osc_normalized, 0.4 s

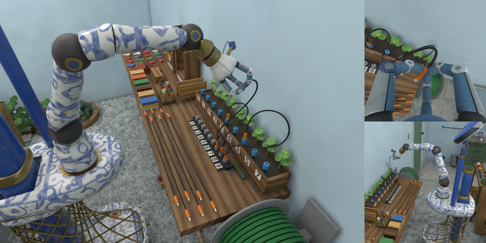R 682 -163 382, 69 -22 -69, -10 -97 21, 6, tips 0 -13 130, 7 8 131, -5 8 130. Base. Camera 278 -726 750, 24 76 -61, 95 -32 -3

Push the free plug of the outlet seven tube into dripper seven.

[0.164, -0.566, 0.058, 0.015, -0.026, 0.062, 0.75, 0.000, 0.000, 0.000, 0.000, 0.000, 0.000, 0.000, 0.000, 0.000, 0.000, 0.000, 0.000]
